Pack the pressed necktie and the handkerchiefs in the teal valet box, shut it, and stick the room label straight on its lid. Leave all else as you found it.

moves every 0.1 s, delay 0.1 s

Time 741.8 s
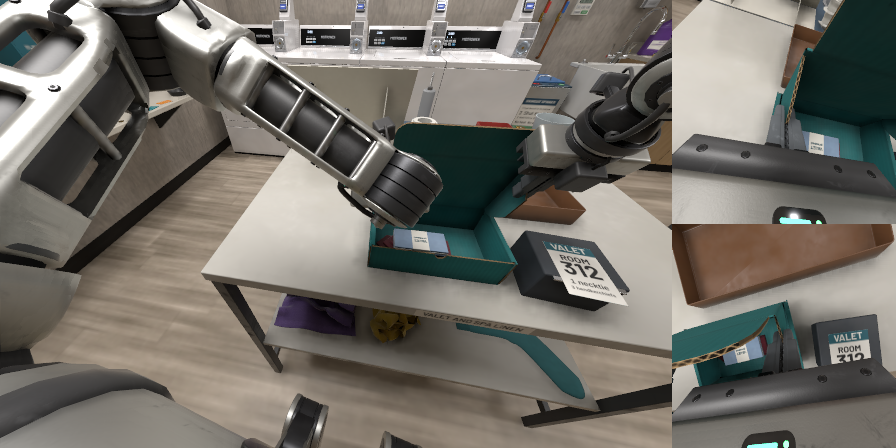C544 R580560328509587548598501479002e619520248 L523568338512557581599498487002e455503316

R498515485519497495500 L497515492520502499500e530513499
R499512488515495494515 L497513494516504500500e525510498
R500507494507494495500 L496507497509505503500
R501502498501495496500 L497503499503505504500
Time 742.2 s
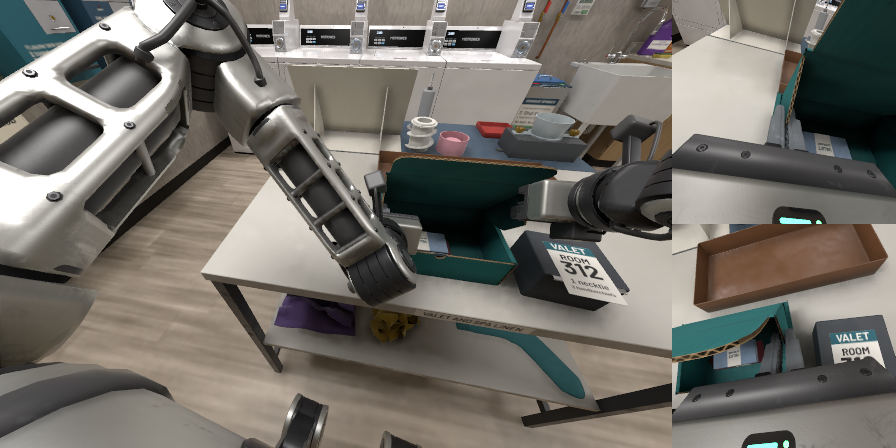C544 R579566322512571570599498485017e625527235 L522573335518533593598501481002e467508316

R501501500499497498500
R500497497 L499501500
R499488489
R503478481498497498500
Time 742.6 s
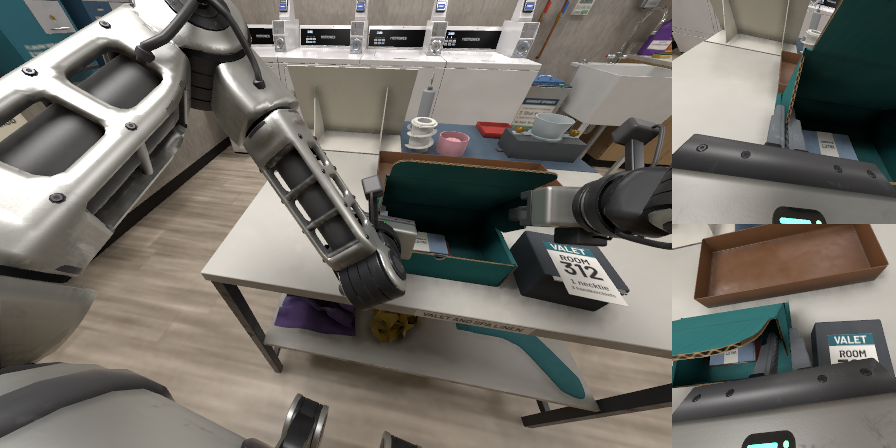C544 R580565321511571570599496489017e626527233 L522574335520532593597504478002e467508315

R520471478494487493500
R531466483490478489500
R526459499489475488500
R513454516489474488500
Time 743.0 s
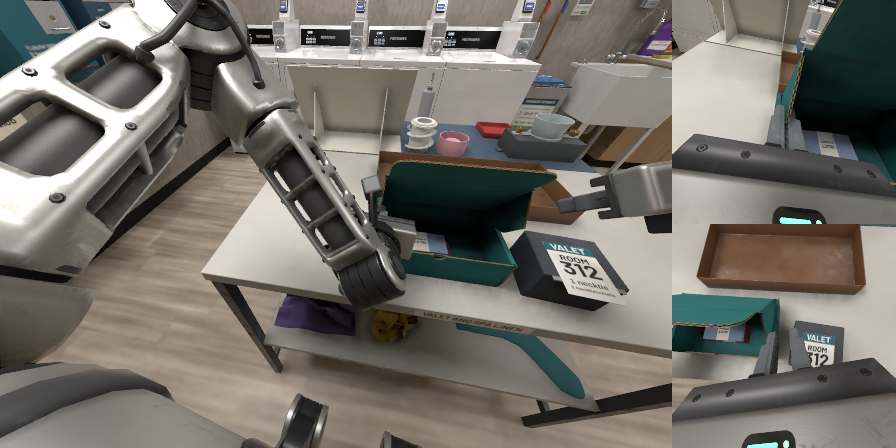C544 R588551313504577564598485512017e628524221 L521574335520532593597504478002e467508316

R500455529488473487500e487471540
R488460535488473487540
R471470533489474487540
R458483528489475487524
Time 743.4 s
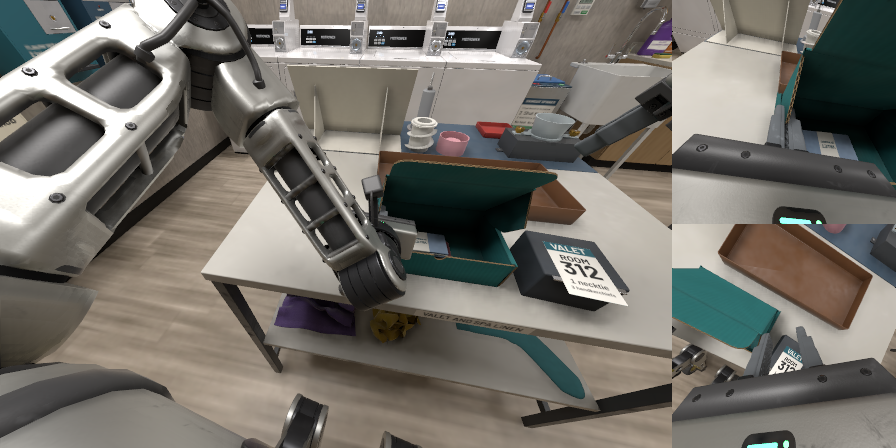C544 R586533326496587550581473552049e622512236 L521573335520532593597504478002e467508316

R450496520490475487500
R444506514490474488500
R443510512489474488500
R443509512489475488500
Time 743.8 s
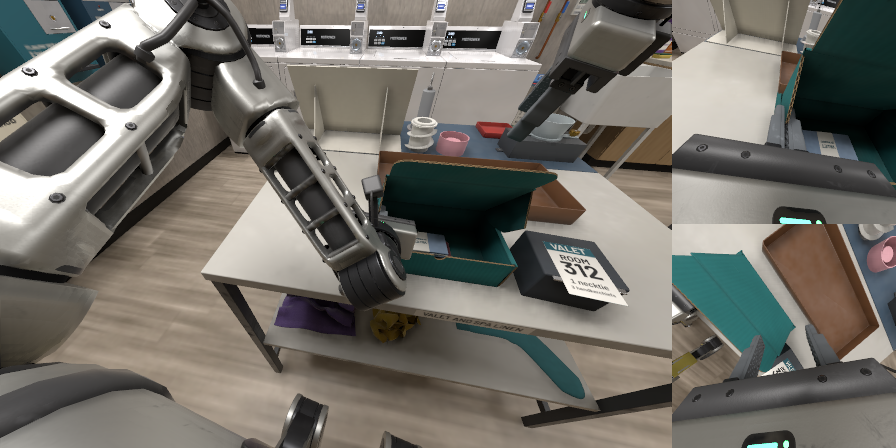C544 R564532334497594533549472583058e607504257 L521573335520532593597504478002e467508316

R443509512491477489500
R450508510493482491500
R472504505496490495500
R492501501
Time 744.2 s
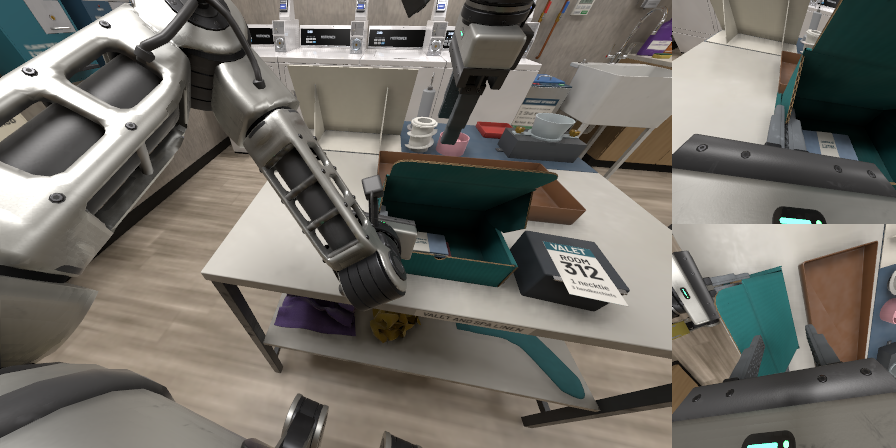C544 R541535338504598520517479596058e586501273 L522573335520532593597504478002e467508315

hold
hold
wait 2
R501500501
hold
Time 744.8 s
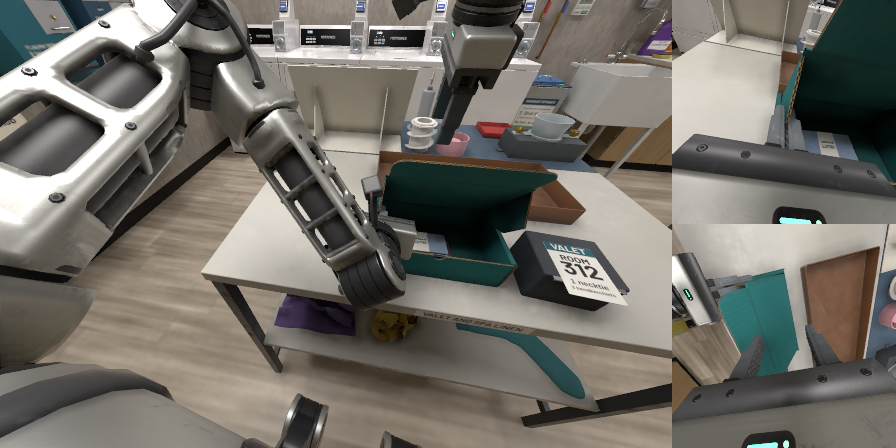C544 R541535338504598520516479596058e584501274 L521573335520532593597504478002e467508316

hold
R498512487e511500494
R496523474500501501500
R496526472
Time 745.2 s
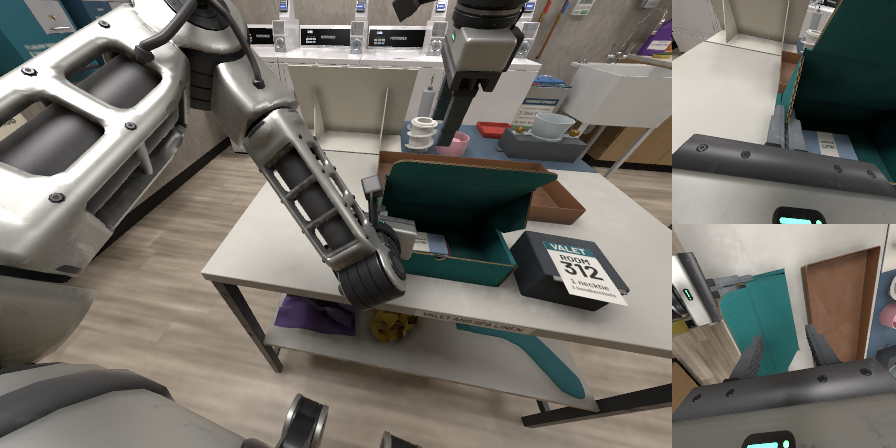C544 R541537336504598521516479596058e585501273 L521573335520532593597504478002e467508315

R496525478
R497528486
R499531492499499500496
R500529500
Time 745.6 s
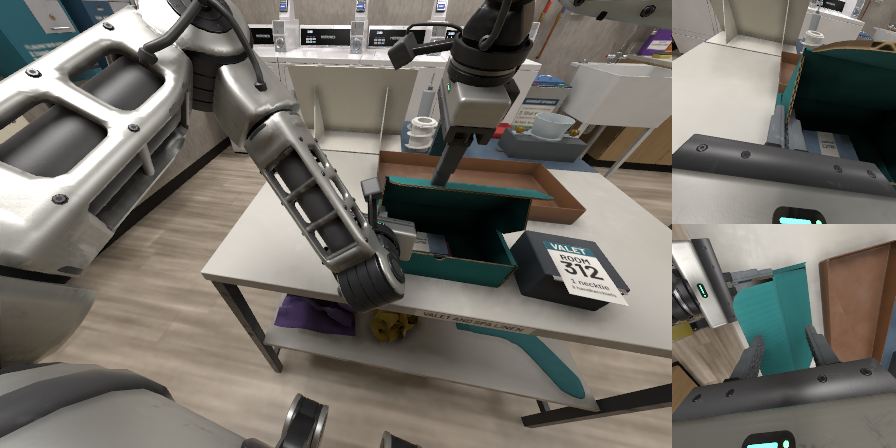C544 R539547327503598521517479596058e593505270 L521574335520531593597504477002e467508316

R502526507500500499492
R502522510
R502517512500500500493
R502512511
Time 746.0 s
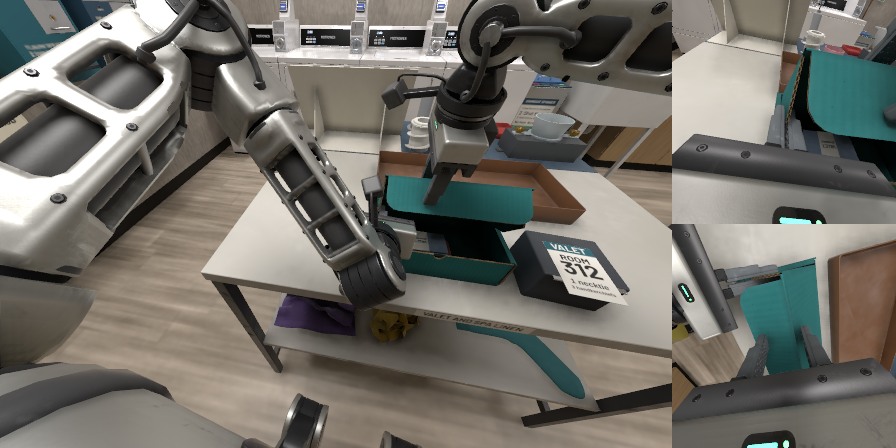C544 R539557328504598521517479596046e594509272 L521574335520532593597504478002e467508316

R502512509499500500493
R502509507
R502509505 L500500500499500500514
hold
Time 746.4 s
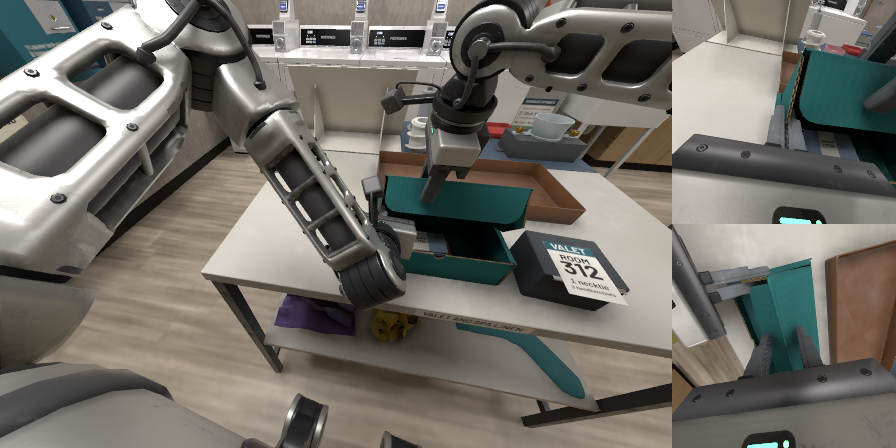C544 R540560331503598521517479596034e593511273 L521574335519532593597504478002e467508316

R501506503
hold
L500500497
L496498479
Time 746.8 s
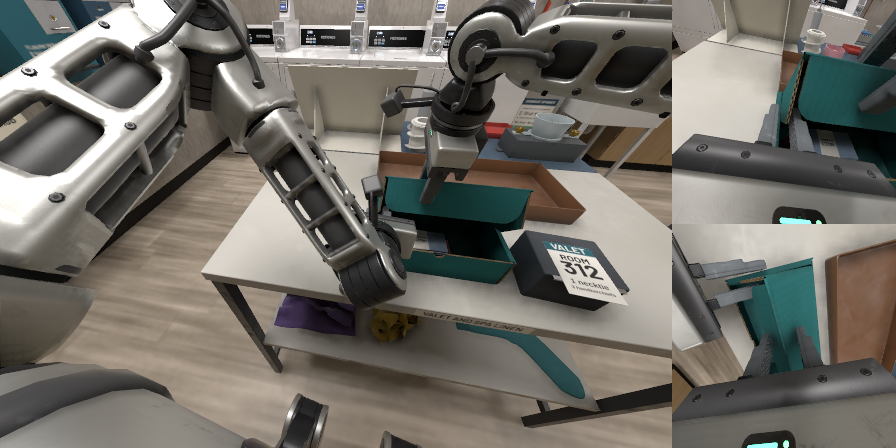C544 R540561331503598520517479596034e593511273 L521574335519533593597504478016e467508316

L488497463498499501500
L470497474490495502500e485495502
R500504501501500500500 L456498494481491504494e452486505
R500508498506500498500 L461498505482501509500e436480501
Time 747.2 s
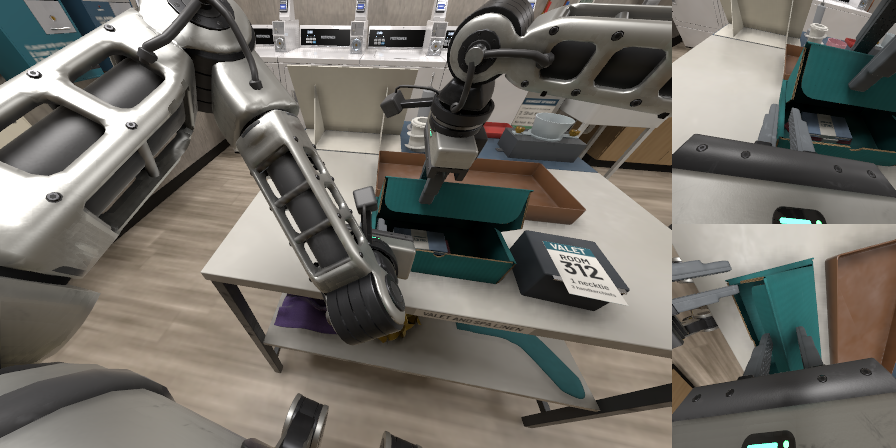C544 R540561331503598520517479596034e592512273 L515572325516539591598504481016e466508316

R499513494512500497500 L474497507486515514497e433478493
R499517491516500497500 L480496506489522516500e433479486
R499519490518500497500 L480496506489523516497e433486481
R499521491519500496500 L480496506489523516500e433500479
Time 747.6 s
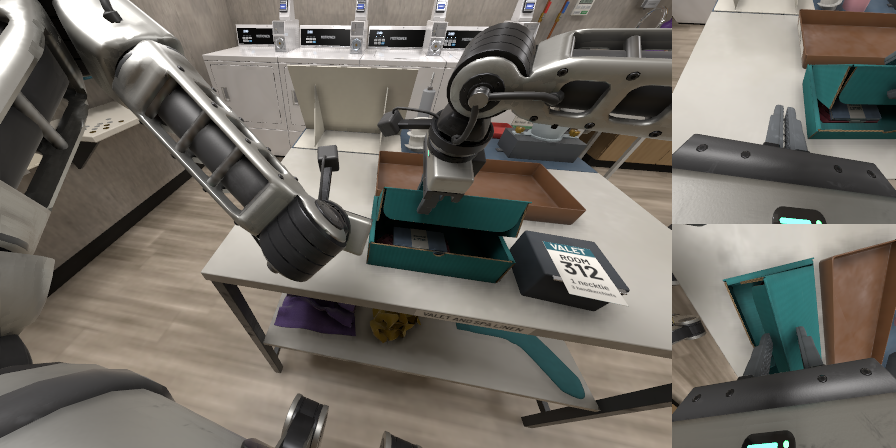C544 R539565329506593536516463592034e597512270 L502571327519561577592516464004e437499313

R499522492519500496500 L480496505489523516500e437512480
R499521494518500496500 L480495505489523516500e447516480
R499519495514500497515 L479495506489524516500e458517481
R499514493497500501500 L479495507490524515500e469514484
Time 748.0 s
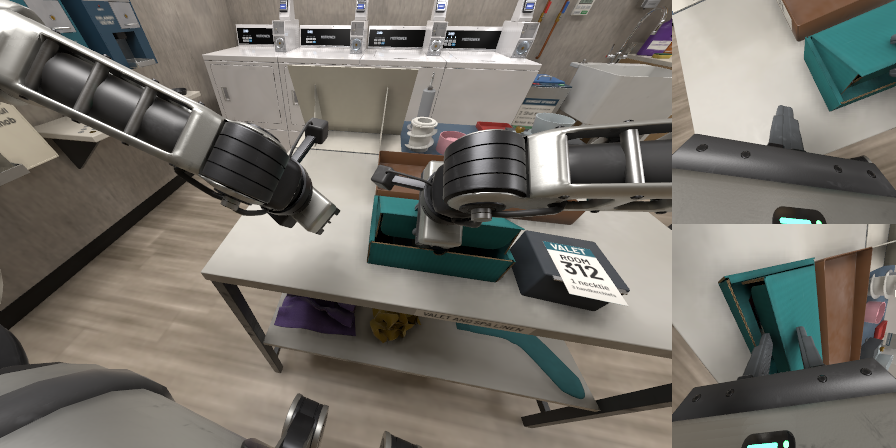C544 R539573325511578561514438577035e600515269 L492569329526578557569526433000e411502304

R499508491479500504513 L479496507490524516500
R499506489470500505500 L480495509489524516500
R497507488469499506503 L481495511489524516500
R497510489472499505500 L484496514490524516500
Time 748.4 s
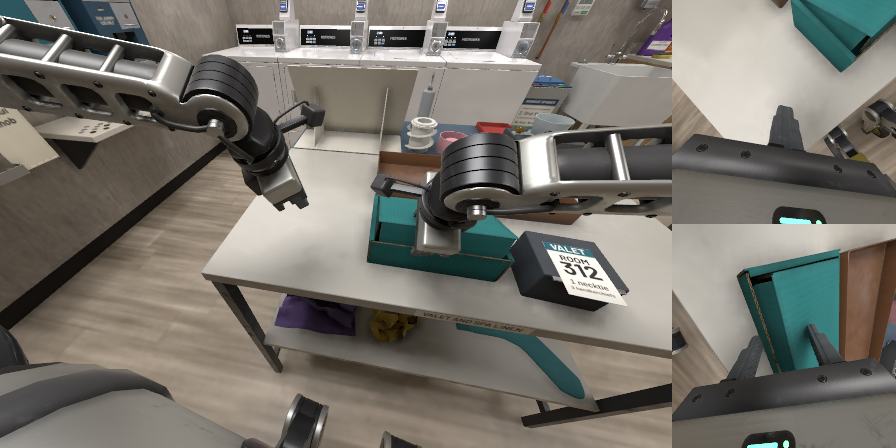C544 R538578321508590543516456588063e599516270 L483567332523591534534525410000e401506299

R498512493477500504500 L488498517490524517500
R499513496483500503500 L492498519489523517500
R499513498488500502500 L496498519490522515500
R500509499494500501500 L498499512494514509500
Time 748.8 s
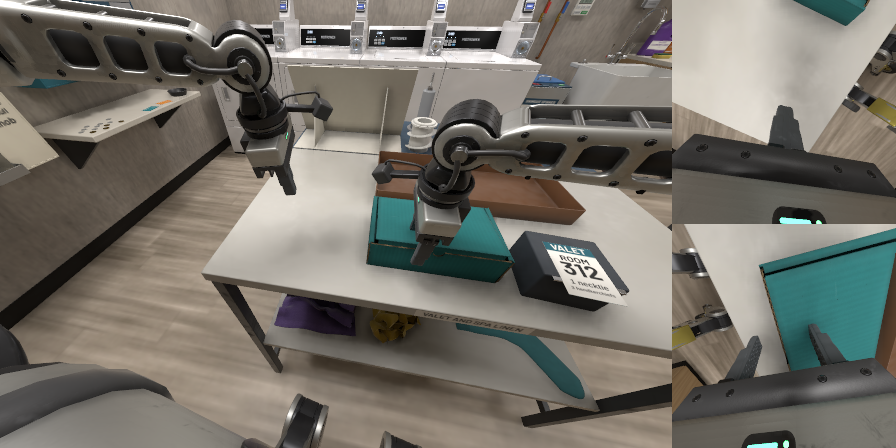C544 R537582318502599511517489598066e597519273 L478565339508599513496513401000e408504303

R500506500 L499500504
hold
hold
hold
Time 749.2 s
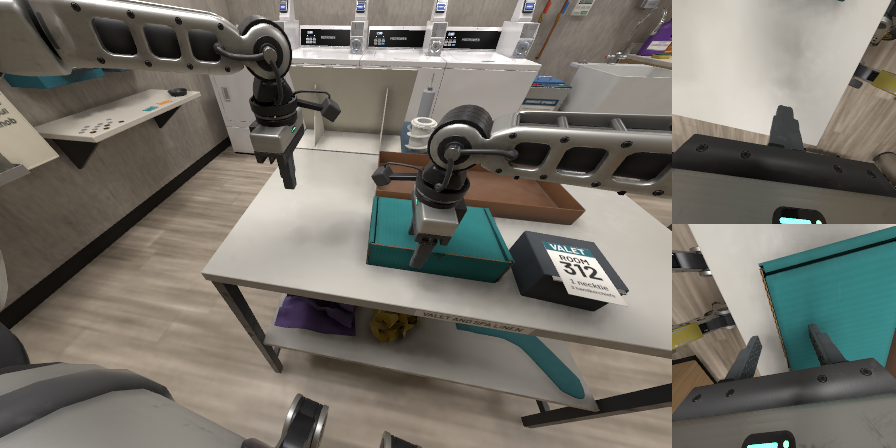C544 R537584318501600506518494598066e596521274 L477565342501600507483507402000e413503306

hold
hold
L500501501
hold
hold
L500500501
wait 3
R500501500
R500490500
